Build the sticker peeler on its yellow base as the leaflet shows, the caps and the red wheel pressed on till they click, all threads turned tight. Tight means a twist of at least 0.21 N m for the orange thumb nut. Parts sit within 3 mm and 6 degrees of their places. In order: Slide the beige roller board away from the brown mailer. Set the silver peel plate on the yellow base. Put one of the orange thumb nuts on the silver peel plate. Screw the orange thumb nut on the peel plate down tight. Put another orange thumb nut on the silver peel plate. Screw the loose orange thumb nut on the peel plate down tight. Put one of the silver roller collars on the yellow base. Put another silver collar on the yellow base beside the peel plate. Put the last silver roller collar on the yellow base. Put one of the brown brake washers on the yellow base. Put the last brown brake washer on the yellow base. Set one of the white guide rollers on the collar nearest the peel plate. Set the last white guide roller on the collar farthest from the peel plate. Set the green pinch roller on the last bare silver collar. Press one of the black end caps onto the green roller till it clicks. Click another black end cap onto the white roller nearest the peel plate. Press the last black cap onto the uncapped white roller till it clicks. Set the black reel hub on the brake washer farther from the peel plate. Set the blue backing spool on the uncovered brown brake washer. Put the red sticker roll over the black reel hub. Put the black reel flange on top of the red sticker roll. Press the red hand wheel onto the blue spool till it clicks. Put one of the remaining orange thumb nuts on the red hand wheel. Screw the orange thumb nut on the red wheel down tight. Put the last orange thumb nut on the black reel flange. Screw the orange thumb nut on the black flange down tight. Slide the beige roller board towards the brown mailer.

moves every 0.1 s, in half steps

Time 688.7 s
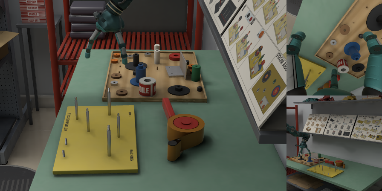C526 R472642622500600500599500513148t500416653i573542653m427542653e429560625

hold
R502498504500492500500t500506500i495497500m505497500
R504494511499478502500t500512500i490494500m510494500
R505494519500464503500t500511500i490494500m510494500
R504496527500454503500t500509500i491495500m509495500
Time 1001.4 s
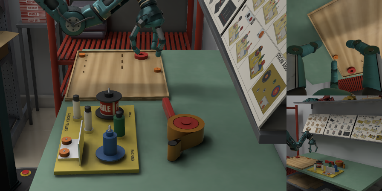C526 R508637622500600499435500576070t500457652i537521653m463522652e439612622

R511512617501494498500
R505514615503494500500
R499516615503494500500
R494518616500494500500
R489520615500494500500
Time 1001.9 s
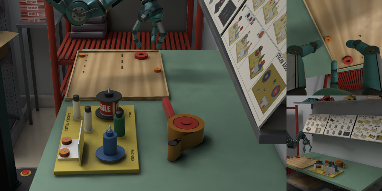C526 R508641649500600500431500573070t500457652i537521653m463522652e440607637

R483524613501494498500
R478528610501494498500
R474534608500494500500
R471544603502494501500
R471552590503496500500
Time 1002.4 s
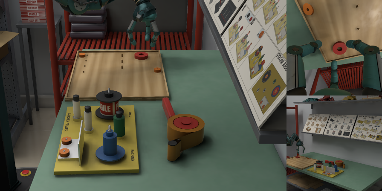C526 R502651679500600500427500569070t500457652i537521653m463522652e438602651

R477556564
R485550537501498498500
R493532515
hold
hold
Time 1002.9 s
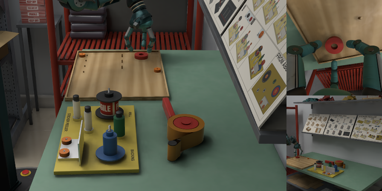C526 R499659687500600500427500568070t500457652i537521653m463522652e436600656

hold
R500518500
R502536501
R502542501
R502534501
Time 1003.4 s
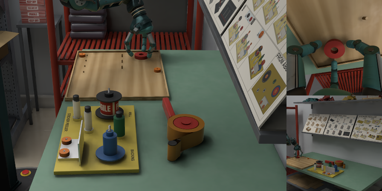C526 R499665687500600500427500568070t500457652i537521653m463522652e437599656

R500518500
R500506500
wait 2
Rt500503500i498499500m502499500
Rt500505500i496498500m504498500
Rt500505500
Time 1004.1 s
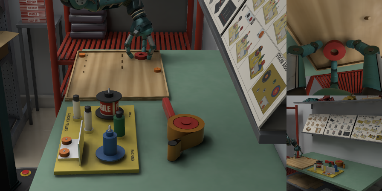C526 R500667687500600500427500568066t500459653i536521652m464521652e437598656

Rt500505500i496498500m504498500
Rt500505500i496498500m504498500
Rt500505500i496498500m504498500
Rt500505500i496498500m504498500
Rt500501500i496498500m500500501
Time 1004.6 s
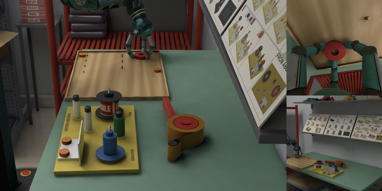C526 R500667687500600500427500568055t500466653i532518653m468518653e437598656

Rt500503499i497498499m503498499
Rt500507497i492495497m509495497
Rt500511496i487492495m514492495
Rt500512496i486492495m515492495
R500496500t500511497
R503472497
R508446491
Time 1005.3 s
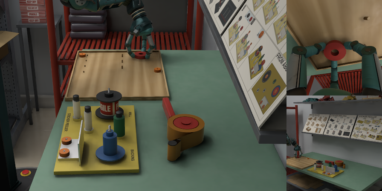C526 R500665687500600500427500568052t500467652i531518652m470517652e437599656

R524428468500502500500
R537426442499504502500
R549434421499506502500
R553448412500506500500
R552460403500508500500
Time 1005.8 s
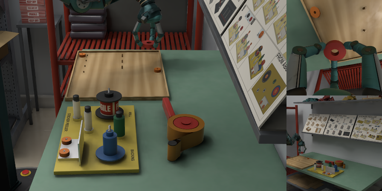C526 R509648672500600500429500570052t500467652i531518652m470517652e442600649

R551466399500508500500
R546468396500508500500
R542472395500506500500
R536476392500506500500
R532480390498506499500
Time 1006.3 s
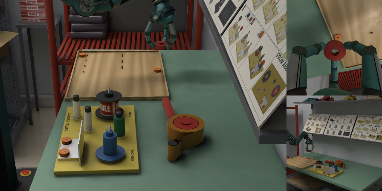C526 R520641645500600501434499575052t500467652i531518652m470517652e449599636

R528482389498508499500
R522484390500508500500
R519484387500508500500
R513486385498508499500
R508488385498506499500
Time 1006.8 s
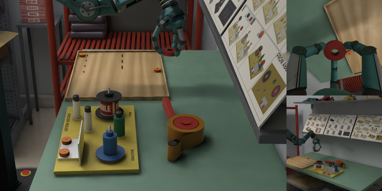C526 R526637616500600500439500579052t500467652i531518652m470517652e452599621

R503488384500506500500
R499490383500508500500
R495490385500508500500
R489492386497506500500
R485492385498506499500
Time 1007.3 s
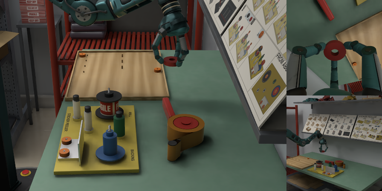C526 R525634586500600500444500583052t500467652i531518652m470517652e453598606

R478492387500508500500
R474494386500508500500
R470494388500506500500
R466496390500506500500
R460496390498508499500
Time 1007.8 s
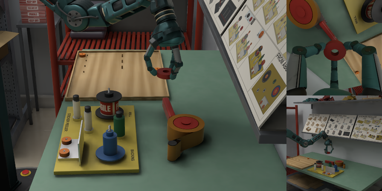C526 R519633560500600501448500586052t500467652i531518652m470517652e450598591

R457496394498508499500
R452498394499506502500
R448498396500506500500
R444498398500508500500
R438500401500508500500
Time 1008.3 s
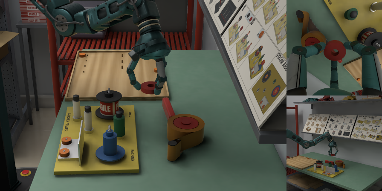C526 R505632530500600500455500589052t500467652i531518652m470517652e444598577

R436500404500506500500
R431502408498506499500
R428504411497506500500
R426508414499508502500
R429518422
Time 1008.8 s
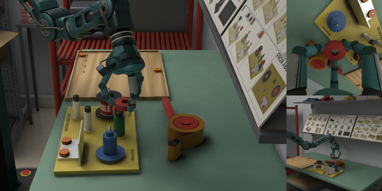C526 R487633507500600500460500592052t500467652i531518652m470517652e435598565

R439532438500506500500
R462548464
R484552487
R500534500
R503512503
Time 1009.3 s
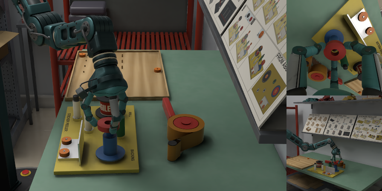C526 R479643498500600500462500593052t500467652i531518652m470517652e429600563

hold
R499500502
hold
R500506500
R503512497
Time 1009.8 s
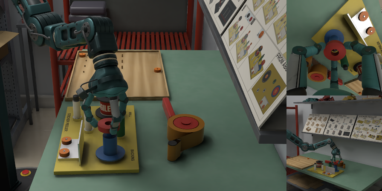C526 R479643498500600500462500593052t500467652i531518652m470517652e429601563

R501516498
R501514498
hold
hold
R500502500
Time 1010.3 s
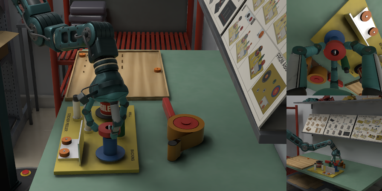C526 R479647498500600500462500593052t500467652i531518652m470517652e429601563

hold
Rt500514495i482491494m518489493
Rt500525490i470483486m531482484
Rt500534483i460477475m540476473
R500506500i460477475m540476473
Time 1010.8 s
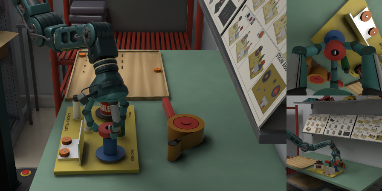C526 R479647498500600500462500593050t500468652i530517652m471517652e429601563

R500512500m540476473
R500518500m540476474
R500518500
R500520500
R499526502
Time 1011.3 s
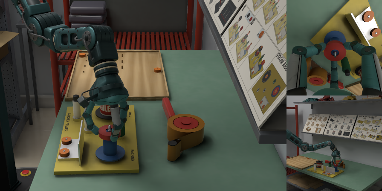C526 R479649498500600499462501593050t500469651i530517651m471517651e429601563

R499532502
R500536500
R499536502
hold
hold
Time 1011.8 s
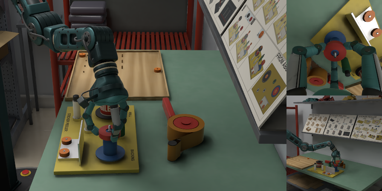C526 R479649498501600498462502593050t500469651i530517651m471517651e429601563

R500522500
R500510500
R500500500
R500490500
R499490502
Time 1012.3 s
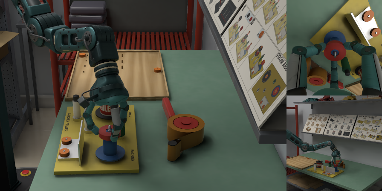C526 R479649498500600500462500593050t500469651i530517651m471517651e429601563

hold
hold
hold
hold
R500504500
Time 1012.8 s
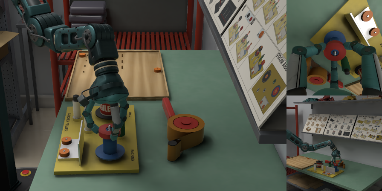C526 R479648498500600500462500593050t500469651i530517651m471517651e429601563

R500506500
R500506500
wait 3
Rt500524490i470483485m530483485
Rt500507498i490494497m510494497
Rt500499500i500500501m500500501
Rt500499500i501500500m499500500
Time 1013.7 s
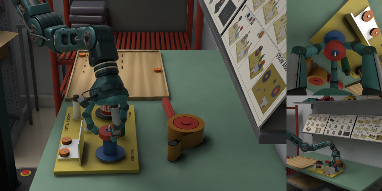C526 R479649498500600500462500593054t500466652i531518652m469518652e429601563

Rt500499500i501501500m499501500
Rt500499499i501501499m499501499
Rt500494500i504503500m496503500
Rt500492500i505503500m494503500
Rt500494501m496502501
Ri501501501
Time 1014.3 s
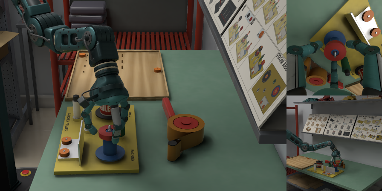C526 R479649498500600500462500593067t500459652i536521652m464521652e429601563

R500494500
R500470500
R506448505
R530450532500498500500
R558468562
